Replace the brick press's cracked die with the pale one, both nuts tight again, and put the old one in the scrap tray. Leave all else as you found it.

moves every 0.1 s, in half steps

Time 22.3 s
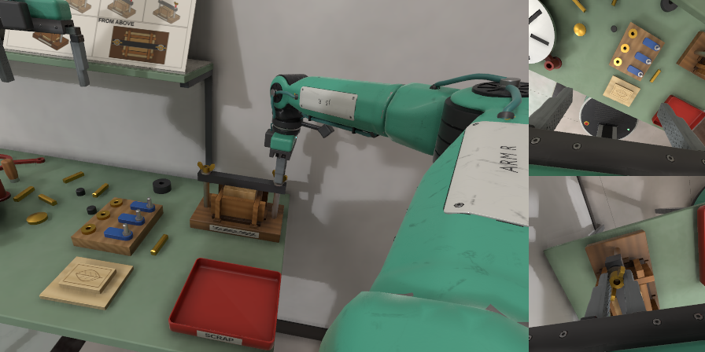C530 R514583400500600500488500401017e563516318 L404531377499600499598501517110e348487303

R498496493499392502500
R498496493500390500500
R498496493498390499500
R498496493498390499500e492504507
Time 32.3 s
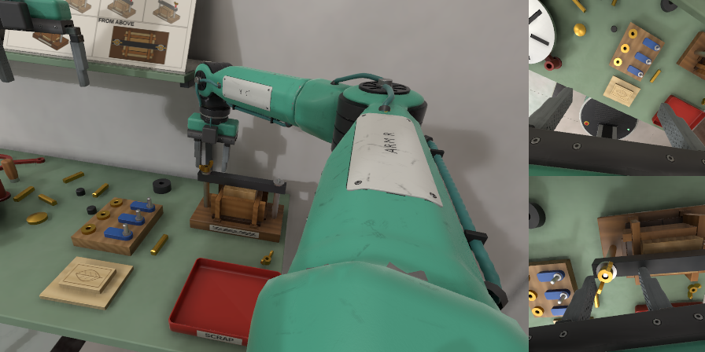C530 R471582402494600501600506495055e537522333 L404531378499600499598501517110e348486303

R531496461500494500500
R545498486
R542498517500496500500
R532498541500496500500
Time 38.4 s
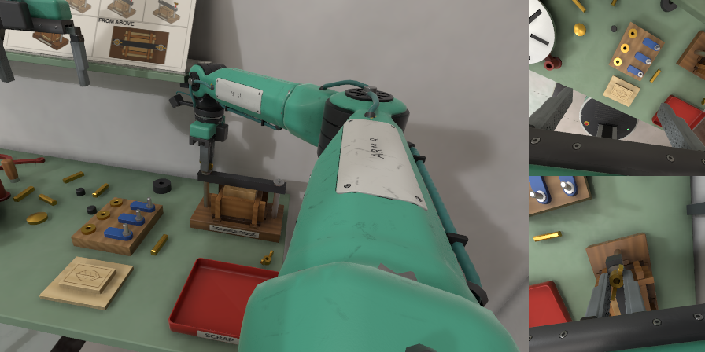C530 R467583405495600500509500600017e533524334 L404531378499600499598501517110e348486303

R496494495506388502500
R496494495506386499500
R496494495506386499500
R496494495507388500500
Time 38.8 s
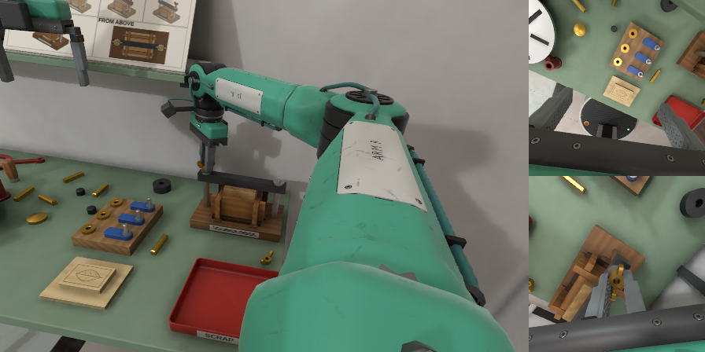C530 R467583405494600501433496574017e533525334 L404531377499600500598501517110e348486303

R496492495504412501500
R496484495502456501500
R496482495500488500500
hold
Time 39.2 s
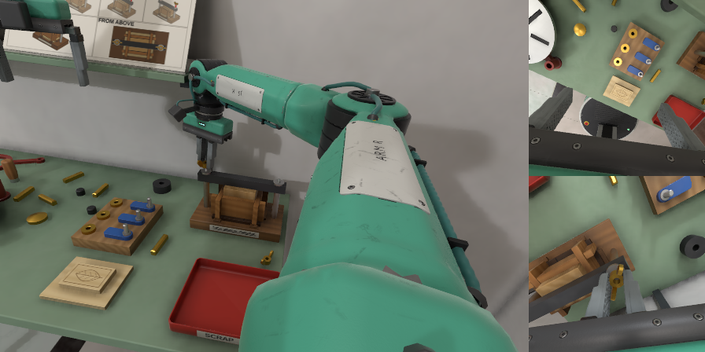C530 R467580405493600500409494541017e534525334 L404530377499600500598501517110e348486303

hold
R501498498
hold
hold
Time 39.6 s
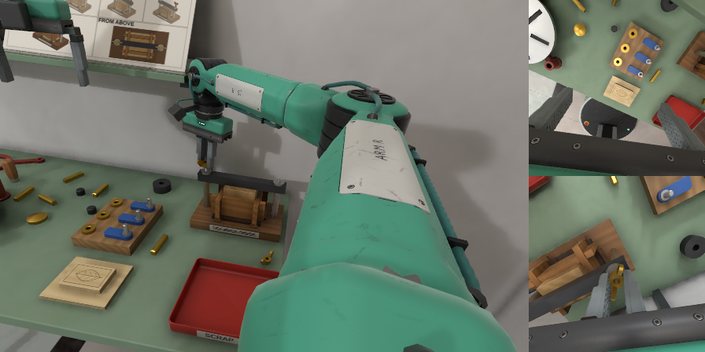C530 R467580405494600500409494541017e534525334 L404531377499600499598501517110e348486303

R504484488500502500500
R507478473500506497500
R509498447500512497500
R505532426500516497500
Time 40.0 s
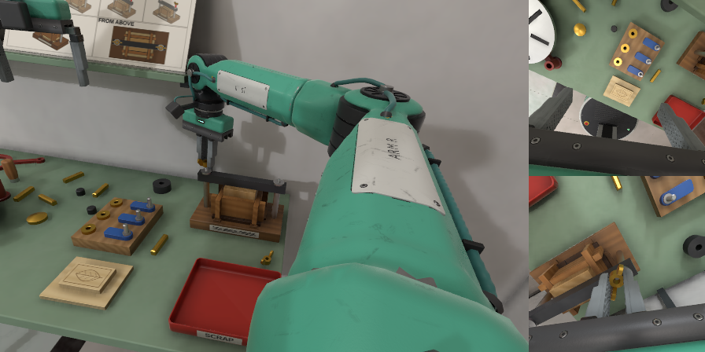C530 R468579399495600501411495546017e539524332 L404531377499600500598501517110e348486303

R496564425498520496500
R482584437497520498500
R475596447498520496500
R473596453500520497500
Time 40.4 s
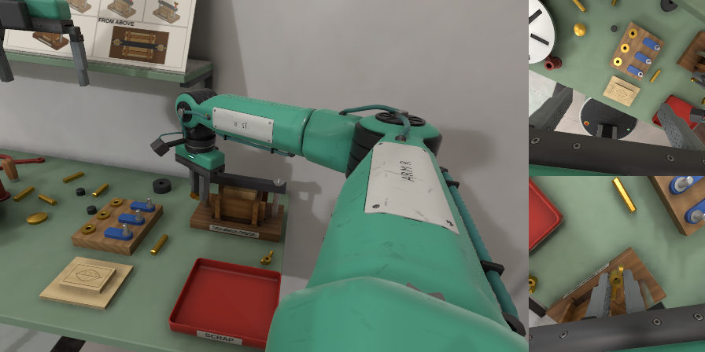C530 R466596386498600500419498558017e543531330 L404531377499600499598501517110e348486304

R474594458500520497500
R480592463500518497500
R487576478500512497500
R494558491501506498500
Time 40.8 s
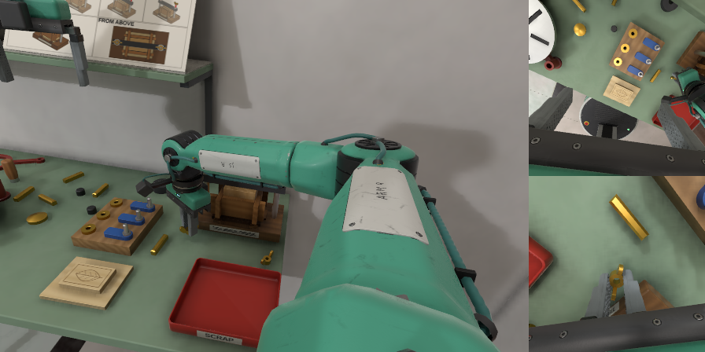C530 R462615379500600500427500568017e541540331 L404531377499600500598501517110e348486304

R498536496
R500518497
hold
hold
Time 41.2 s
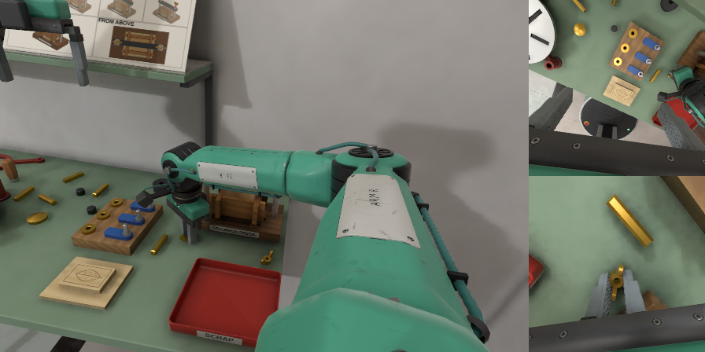C530 R461620378500600500427499569017e540543330 L404530377499600500598501517110e348486304

hold
hold
R500504497500500500517
hold
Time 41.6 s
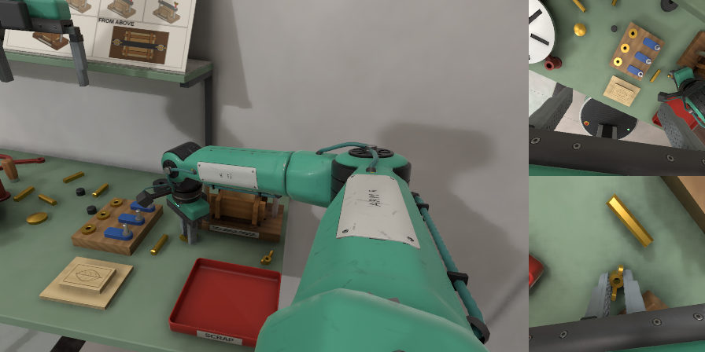C530 R461620378500600500427500569027e540543330 L404531377499600500598501517110e348486304

hold
hold
R500494500500500500506
R500474500
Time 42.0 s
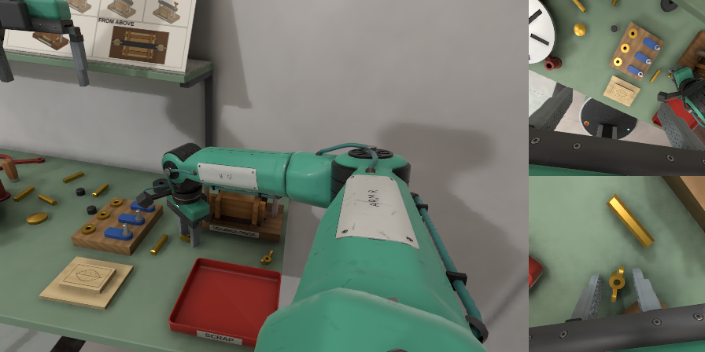C530 R461620378500600500427500569040e540543330 L404531377499600500598501517110e348486304

R500448500500504500500
R511424506500520500500
R523408512500536500500
R538402523500546500500
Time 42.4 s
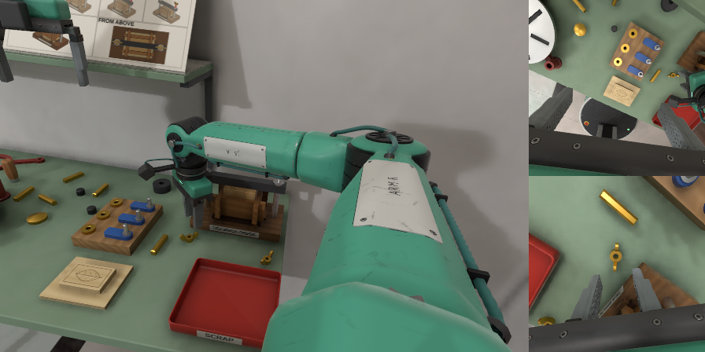C530 R465603381499600500441500581040e543536330 L404531377499600500598501517110e348486303

R547404530500552500500
R555410536500554500500
R557412540500552500500
R563422546500552500500
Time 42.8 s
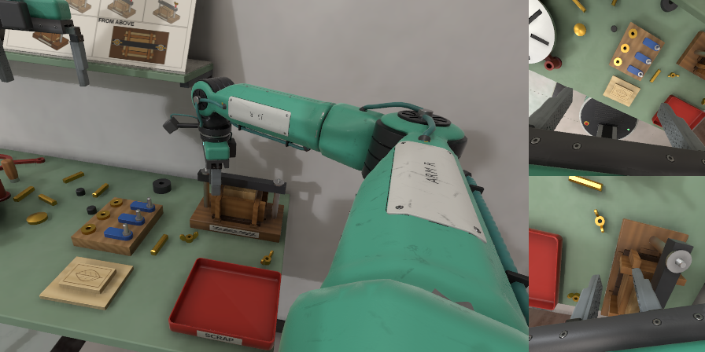C530 R477584390499600500477500597040e549528328 L404531377499600500598501517110e348486303

R565434553501552498500
R564464555501548498500
R555490550500540500500
R535516531500524500500
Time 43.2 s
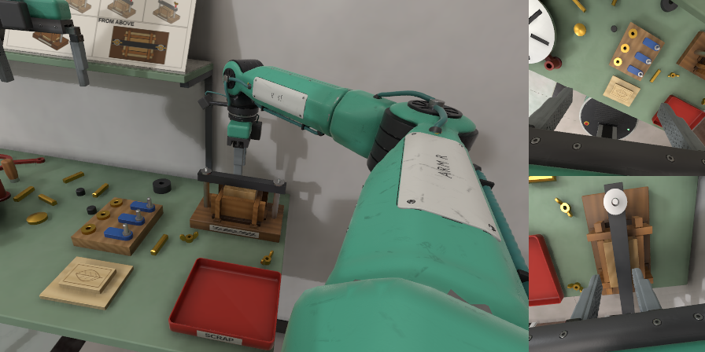C530 R490579401499600500510501600040e550525328 L404531377499600500598501517110e348486303

R514528511501512498500
R503522500
hold
hold
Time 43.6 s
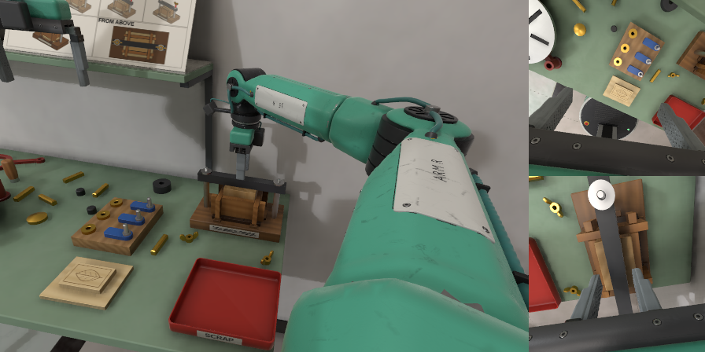C530 R491583402500600500513500599040e550527328 L404531377499600500598501517110e348486303

hold
R498512499
R498526499
R498534499
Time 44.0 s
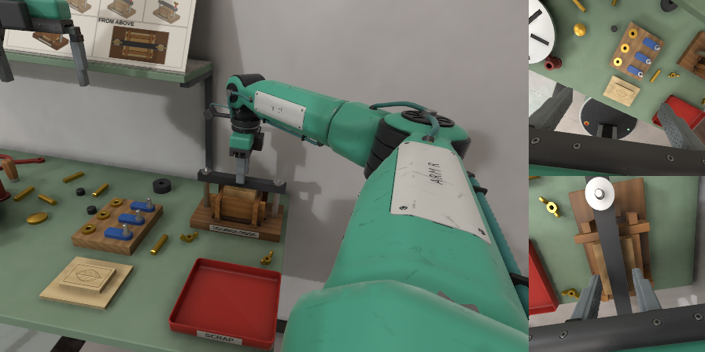C530 R491587402500600500512500599040e549528328 L404531377499600500598501517110e348486303

R498532499
R497522498
hold
hold
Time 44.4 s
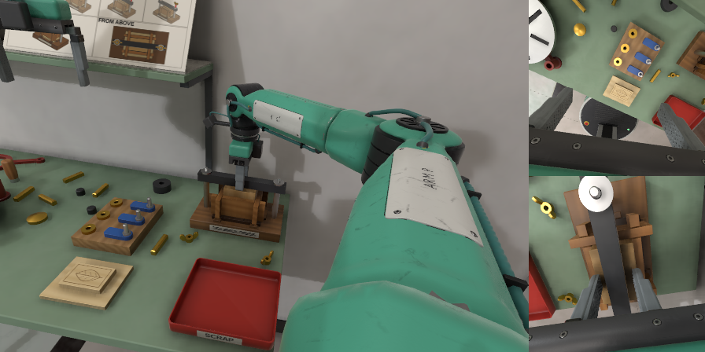C530 R490591402500600500512500599040e549530328 L404531377499600499598501517110e348486303

R498496496500500500460
hold
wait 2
R500496497
R500492497
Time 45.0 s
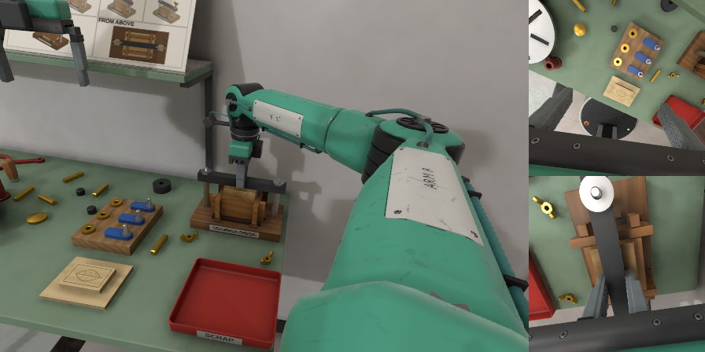C530 R490591402500600500512500599022e549530328 L404531377499600500598501517110e348486303

R500486497
R498470499
R497456498
R497446498
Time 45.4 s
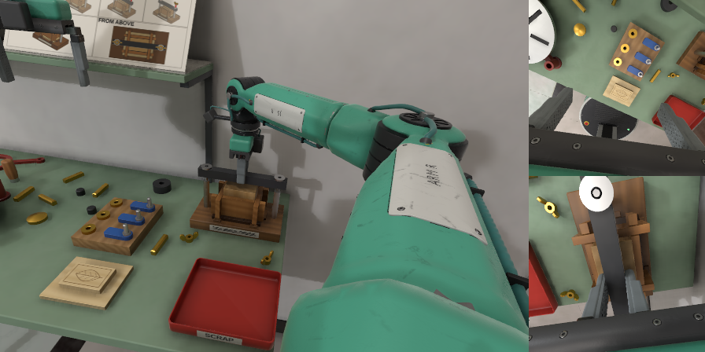C530 R491586402500600500512500599022e549528328 L404531377499600499598501517110e348486303

R498450496
R500468497
hold
hold
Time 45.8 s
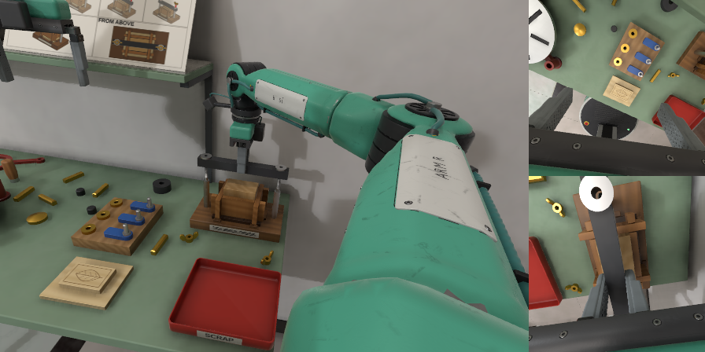C530 R491580402500600500512500599022e549526328 L404531377499600500598501517110e348486303

hold
R495482484500498500500
R491474466500494500500
R486492445500492500500
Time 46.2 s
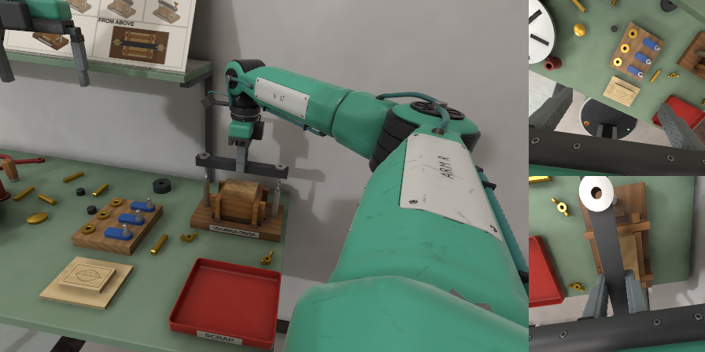C530 R490578399500600500510500599022e551525327 L404531378499600499598501517110e348486303

R483520432500490500500
R481546431500488500500
R482558434500486500500
R482566440500486500500
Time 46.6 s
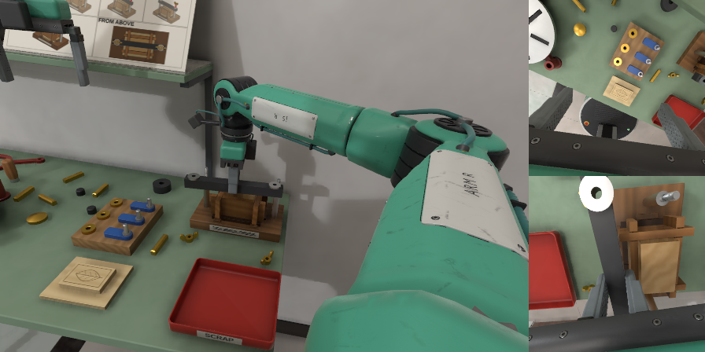C530 R486587386500600500502500600022e558529323 L404531377499600499598501517110e348486303

R483568442498488499500
R484572448498488499500
R482574454500488500500
R485576466500488500500
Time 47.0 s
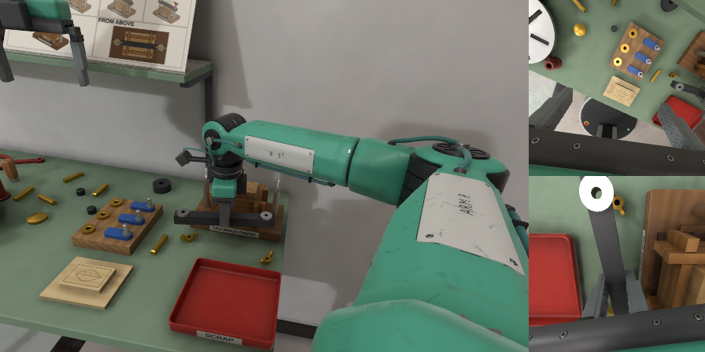C530 R483603375500600500492500600022e560536321 L404531377499600499598501517110e348486303

R488576476500488500500
R494564485500492500500
R499550494
R500528500
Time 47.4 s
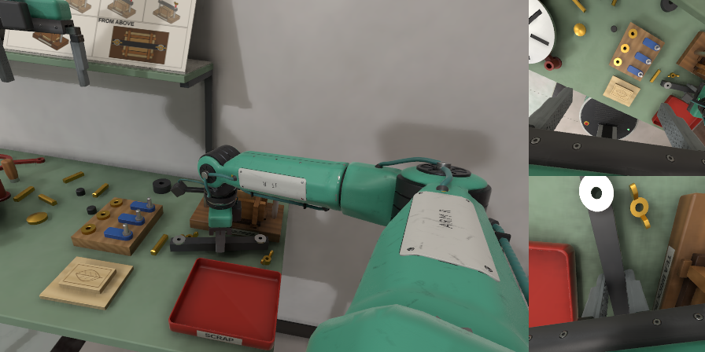C530 R482618372500600500487500599022e559543321 L404531378499600499598501517110e348486304

R500514497
R498502496
R500502497
hold
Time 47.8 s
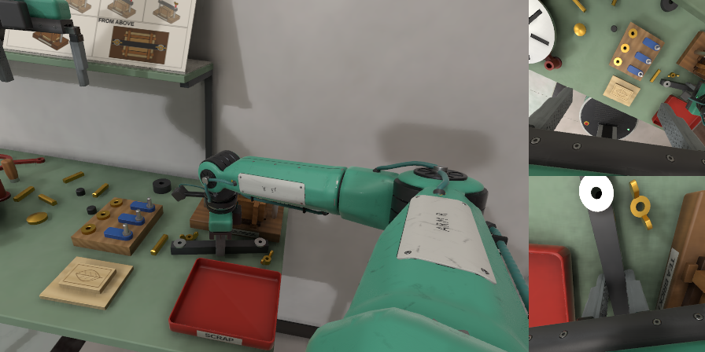C530 R482620372500600500487500599022e559543321 L404531377499600500598501517110e348486304

hold
R500504497500500500514
hold
hold
hold
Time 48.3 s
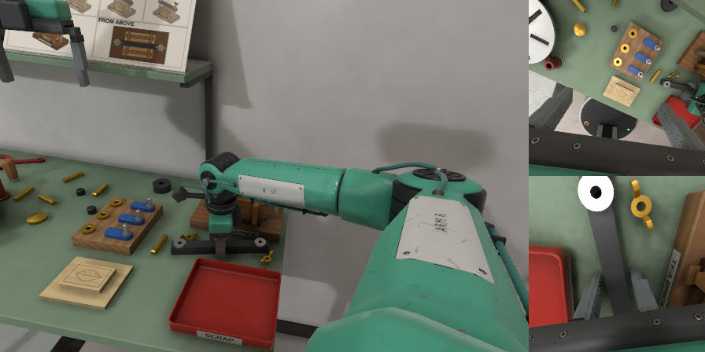C530 R482621372500600500487500599036e558544321 L404531378499600499598501517110e348486304

R498484496
R498462499
R500436500500502500500
R500418503500506500500
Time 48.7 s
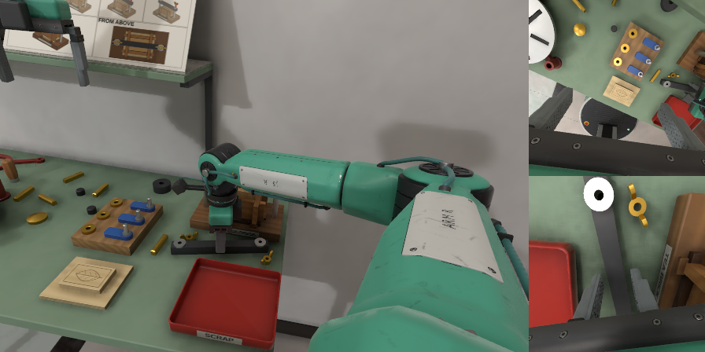C530 R482613372500600500487500599036e560541320 L404531377499600499598501517110e348486304

R504404508500508500540
R506396512500510500540
R509400519500512500540
R511416528500512500540
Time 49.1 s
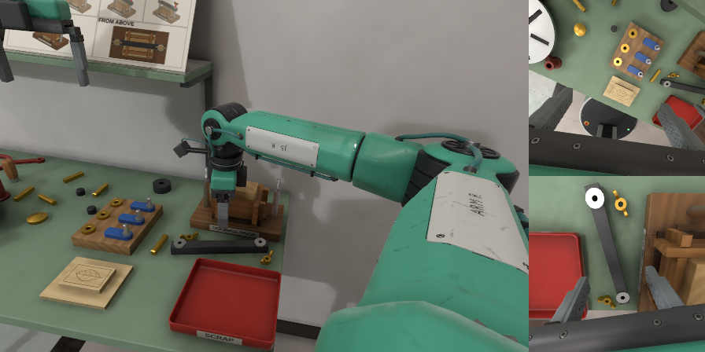C530 R483593375499600500495500600079e561533320 L404531377499600500598501517110e348486304

R514440548500510500531
R519464571500510500500
R521488585500510500500e461490526
R523508587501510498500
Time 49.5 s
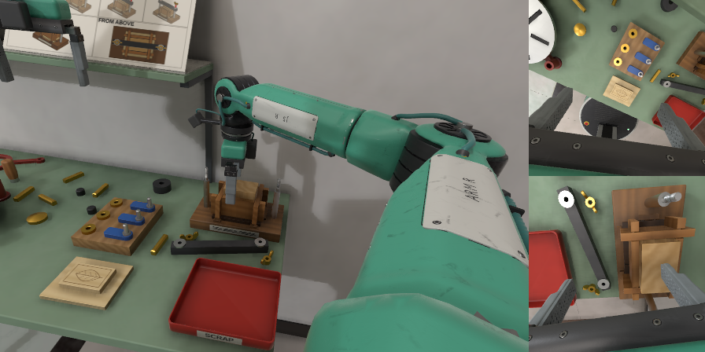C530 R488585389499600500502500600110e556529324 L404531377499600500598501517110e348487303

R518530573501510498500
R513560552501512498500
R509582529501510498500
R504586511503508500500
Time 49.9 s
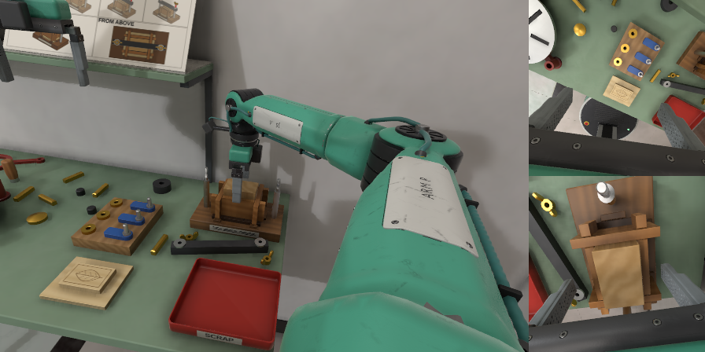C530 R491596402500600499510501599110e549534328 L404531377499600500598501517110e348487303

R500578500
R500566497
R498548496
R498526496
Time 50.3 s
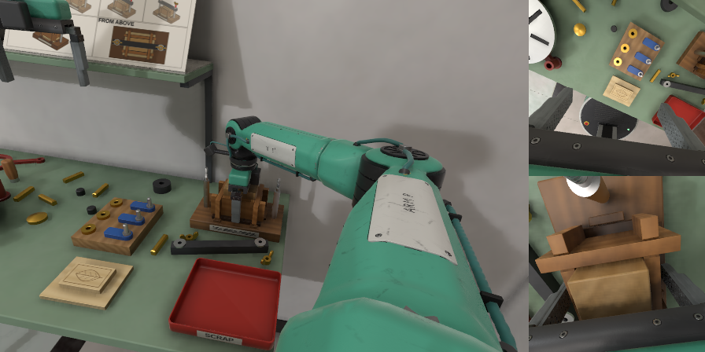C530 R491611402500600500512500599110e548541328 L404531377499600500598501517110e348487303

R500510497
hold
hold
hold
R498496499500500500460
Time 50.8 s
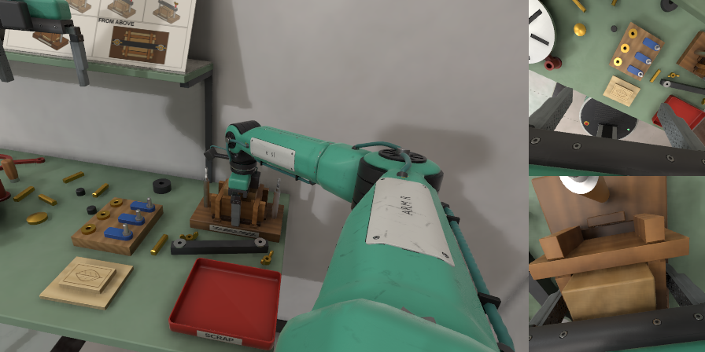C530 R491612402500600500512500599110e548541327 L404531377499600500598501517110e348487303

R498496499500500500460
R497498498500500500460
R498498496500500500490
R498496496500500500490
R498492496500500500490
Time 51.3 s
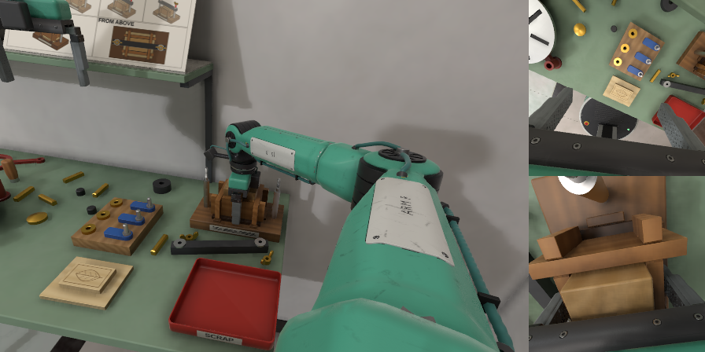C530 R491612402500600500512500599099e548541328 L404531377499600499598501517110e348487303

R498486496
R498476496
R498466496
R498472496
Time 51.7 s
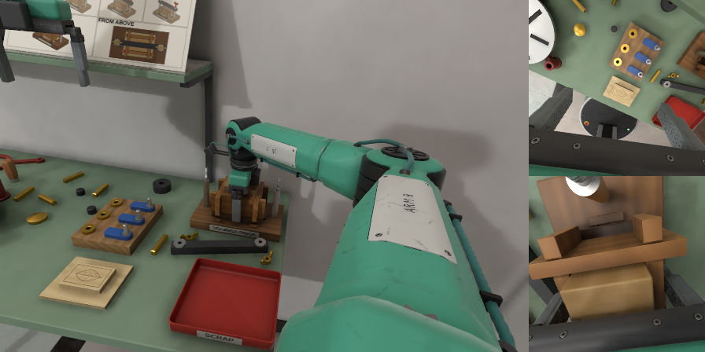C530 R491609402500600500512500599099e548540327 L404531378499600499598501517110e348487303

R498482499
R498492499
hold
hold
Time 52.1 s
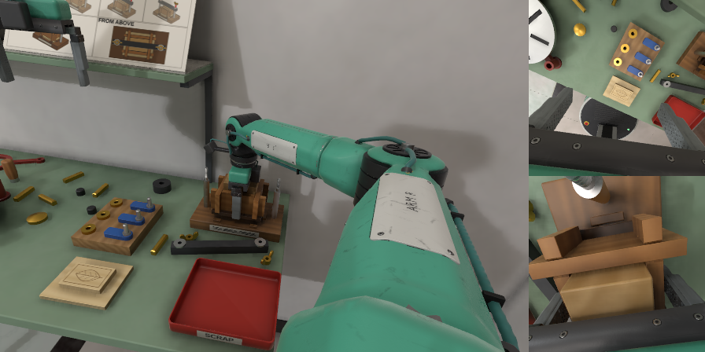C530 R491608402500600500512500599099e548539327 L404531378499600499598501517110e348487303

hold
R498472486
R495454469
R490450443
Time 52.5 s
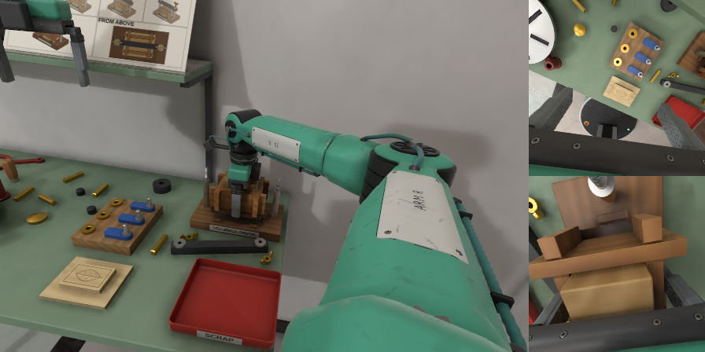C530 R490604399500600500512500599099e551538326 L404531378499600499598501517110e348487303

R488458419500502500500
R489470404
R494480401
R498488399
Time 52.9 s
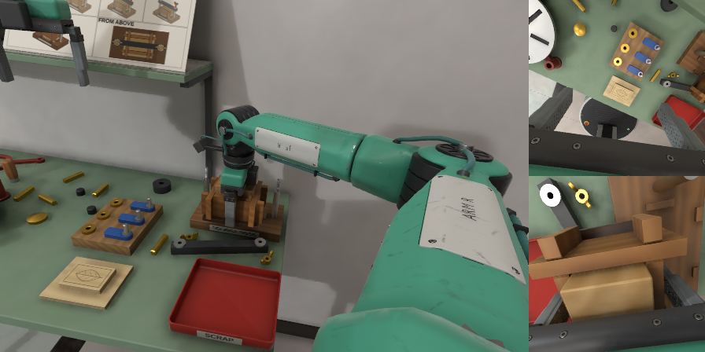C530 R489598381500600501513499599099e562535320 L404531377499600499598501517110e348487303

R501492398
R501496398
R503498398e537498467
R505502399498502499500e533496469
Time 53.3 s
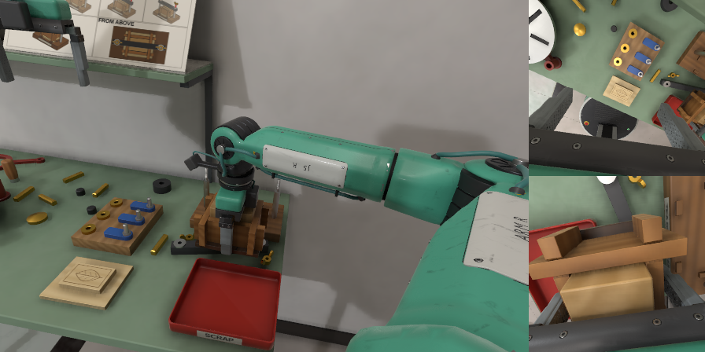C530 R490598360500600501513499599099e572535312 L404531377499600499598501517110e348487303

R504508401e530504470
R502524407e525508473
R504534418
R502538447
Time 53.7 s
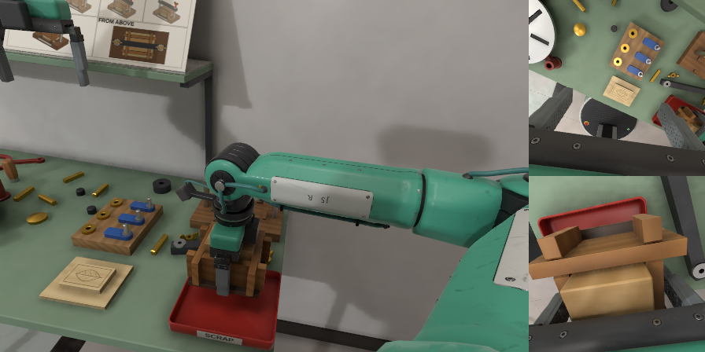C530 R491603340500600501514499599099e578536305 L404531377499600499598501517110e348487303

R500536473
R497520490
R498504496
hold
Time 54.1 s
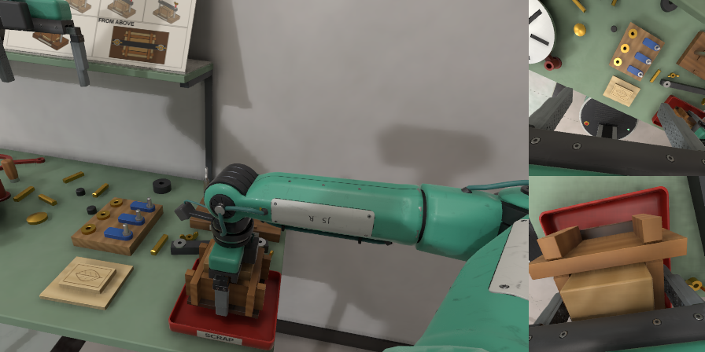C530 R492609337500600500514500599099e578538304 L404531378499600499598501517110e348487303

hold
R499512494
R499528494
R501538496
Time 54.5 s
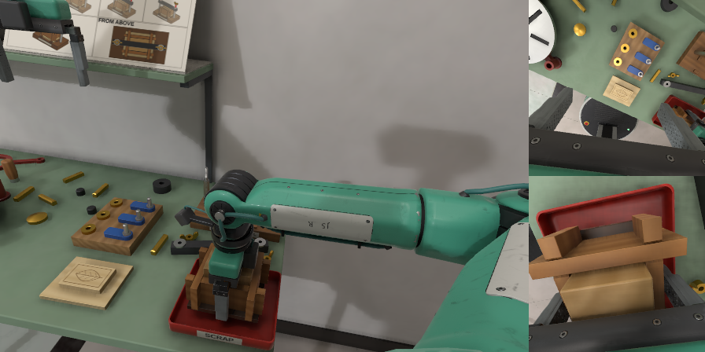C530 R492612337500600500514500599099e578540304 L404531377499600500598501517110e348487303

R501536496
R500526497
R500516497
R500504497
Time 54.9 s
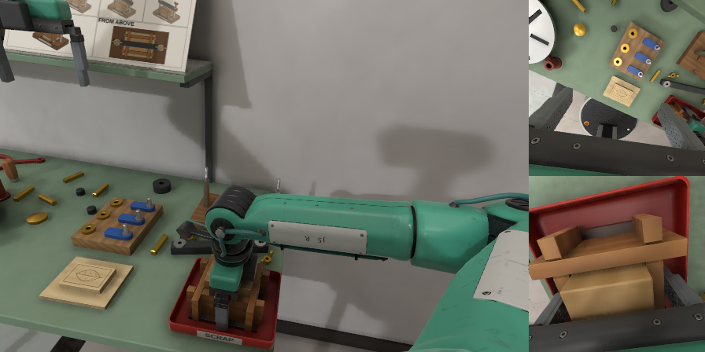C530 R492619337500600500514500599099e578543304 L404531377499600500598501517110e348487303

hold
hold
hold
R500504497500500500511
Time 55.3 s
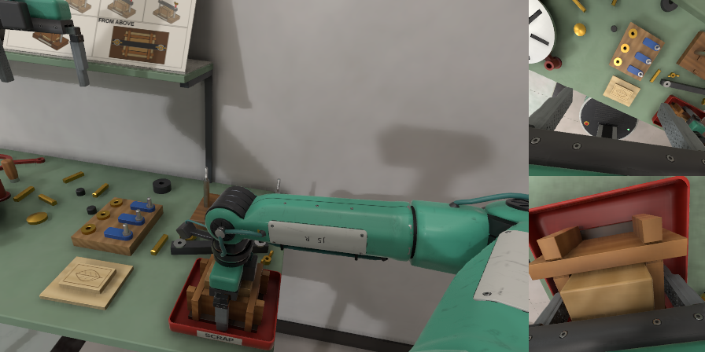C530 R492619337500600500514500599099e578543304 L404531377499600500598501517110e348487303

hold
R500504497
hold
R500496497
R500476497
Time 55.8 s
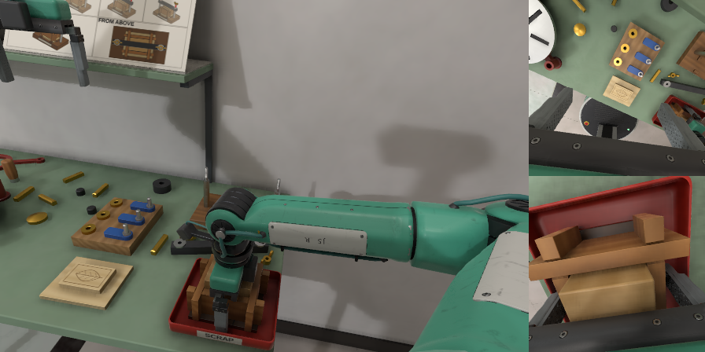C530 R492619336500600500514500599110e578543304 L404531377499600499598501517110e348487303

R498452499
R497432498
R494424498
R477426501e489468519
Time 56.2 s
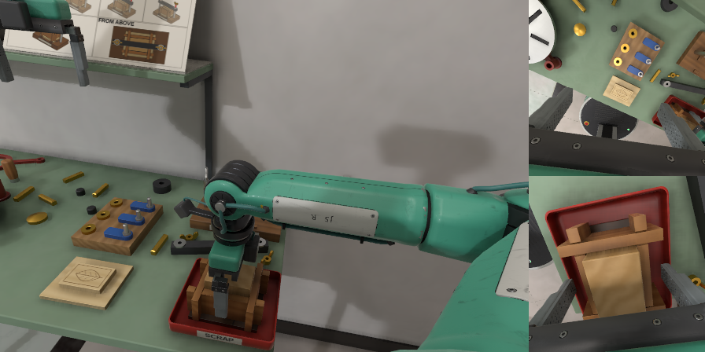C530 R491605337500600500514500599110e579539304 L404531377499600500598501517110e348487303

R456432502500498500500e471474536
R425446504
R402466507500498500470
R391480509
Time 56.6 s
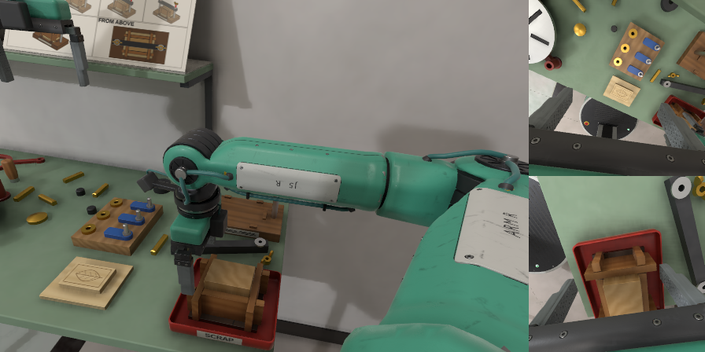C530 R475595338500600500512500599095e568535315 L404531377499600499598501517110e348487303

R390490508
R390496508e397502565
R390500508
R390502508500498500500
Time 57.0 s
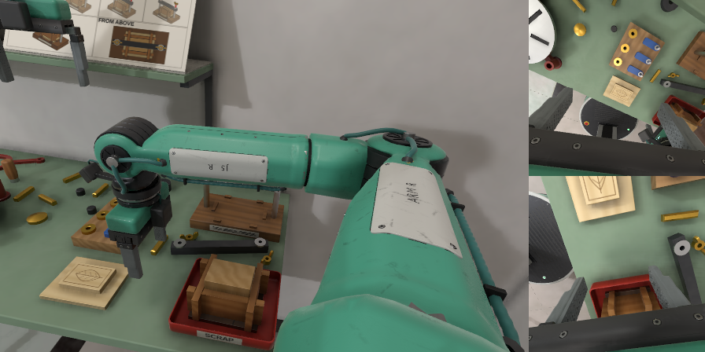C530 R451595340500600500512500599080e547536328 L404531377499600500598501517110e348487303

R390504508
R391510509
R395520507502498501500
R408536507
